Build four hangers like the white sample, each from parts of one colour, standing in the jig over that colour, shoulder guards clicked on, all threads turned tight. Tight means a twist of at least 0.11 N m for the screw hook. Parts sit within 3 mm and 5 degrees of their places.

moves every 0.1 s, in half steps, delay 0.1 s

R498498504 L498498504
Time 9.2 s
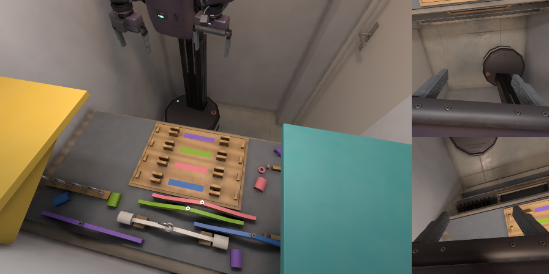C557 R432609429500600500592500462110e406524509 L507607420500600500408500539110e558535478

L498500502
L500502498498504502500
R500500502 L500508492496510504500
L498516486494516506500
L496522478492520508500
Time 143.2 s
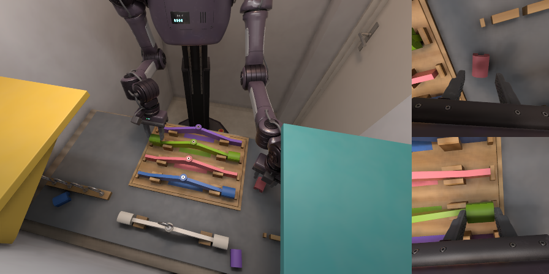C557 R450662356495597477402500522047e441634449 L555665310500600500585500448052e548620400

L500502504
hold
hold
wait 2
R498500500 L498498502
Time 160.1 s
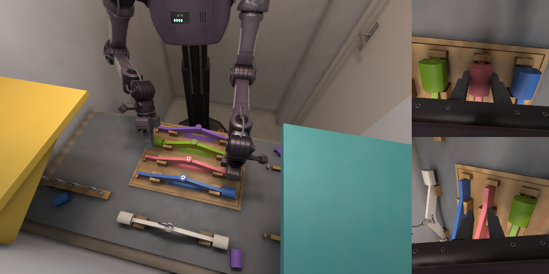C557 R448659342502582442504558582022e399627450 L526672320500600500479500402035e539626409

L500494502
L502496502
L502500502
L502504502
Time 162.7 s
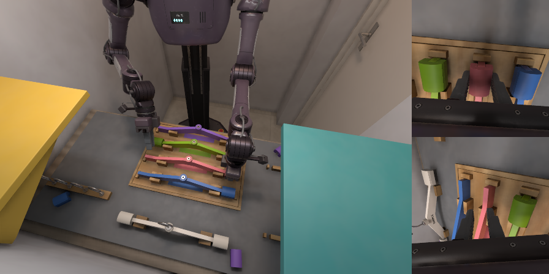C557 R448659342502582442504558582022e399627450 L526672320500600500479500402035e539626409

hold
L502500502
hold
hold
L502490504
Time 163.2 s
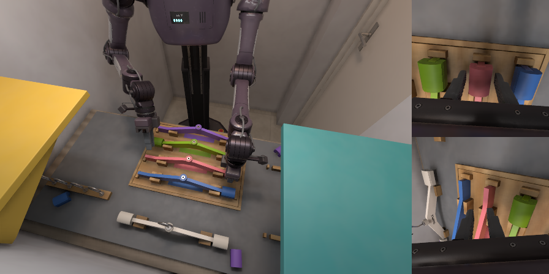C557 R447659342502582442504558582022e399627450 L526673320500600500479500402048e539626409

L502476502
L504468500494504500500
L510470496486510499500
L520476493474520497500
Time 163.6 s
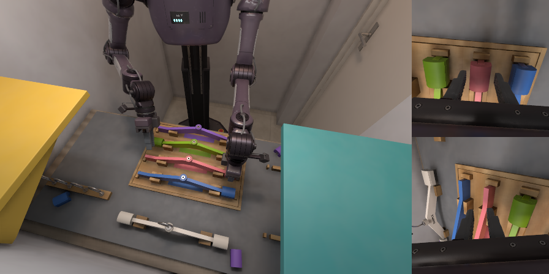C557 R448659342502582442504558582022e399627450 L527668320500600498478498403048e539626410

L530478487462532495500
L537478483456540490500
L539478481453546484500
L537480483455546480500e556512552
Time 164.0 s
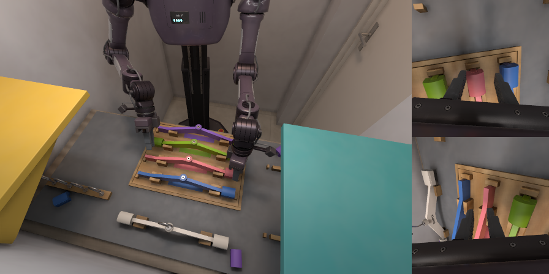C557 R448659342502582442504558582022e399627450 L532663316501596472456476414048e544631419

L528484487463538481500e559506540
L522486489473528485500e547500526
L520488493484518491500e529498515
L514490497492508496500e514498505
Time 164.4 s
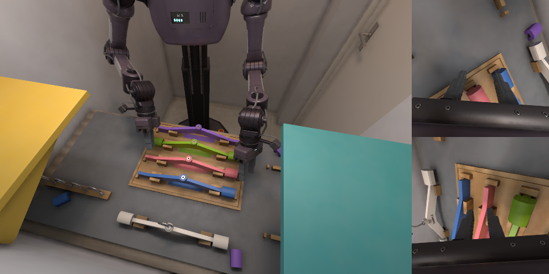C557 R448659342502582442504558582022e399627449 L539660313502584446429463440048e556632429

L506496500496502498500
hold
hold
L502498502
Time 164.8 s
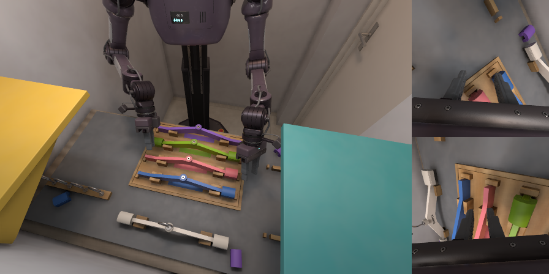C557 R448659342502582442504558582022e399627449 L541659312501582442426462444048e559632430

R500494502 L502494502
R500482502e508488500 L500482502e498484496
R502466502e506470500 L500466502e498466496
R502454502e506462498 L500452502e496458496
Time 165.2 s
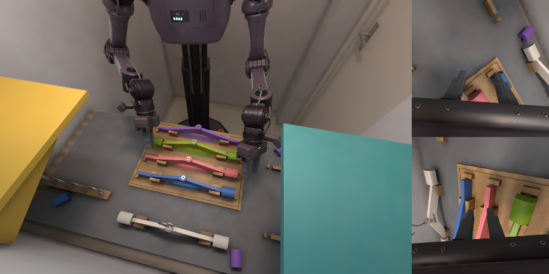C557 R448656342502582442504558582022e400626450 L541656312501582442426462444048e558631430

R500450504e510464498 L500450504e496460496
R500454502e508464498 L500454502e498460496
R500458502e506462498 L500458502e498460496
R500460502e504462496 L500460502e500460496
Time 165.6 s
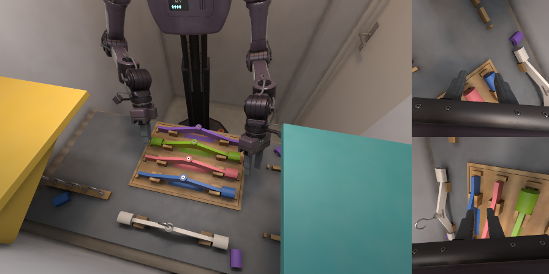C557 R448645342502582442504558582022e401618450 L541645312502582442426462444048e558622430

R500468502e496460496 L500468502e504460498
R500482502e492468494 L500484502e506468498
Re498486496
hold
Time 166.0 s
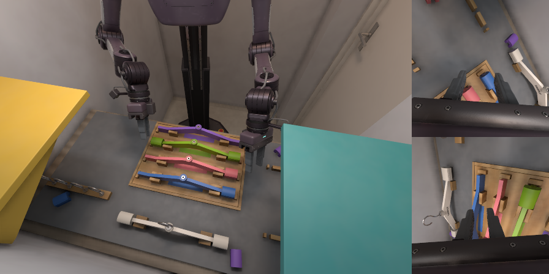C557 R448640342502582442504558582022e399609450 L541640312502582442426462444048e559613430

hold
L502496502
hold
B498498508
